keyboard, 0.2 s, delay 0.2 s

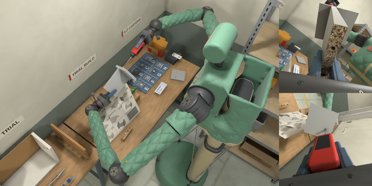R 34 1216 1272, -57 41 -71, -24 -91 -33, 42. L -128 1392 1032, 70 -21 68, 54 -47 -70, 16. Base. Camera 2596, 3 81 59, 100 -4 0

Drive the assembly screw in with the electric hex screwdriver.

R> a1 s1 x10 L> x16
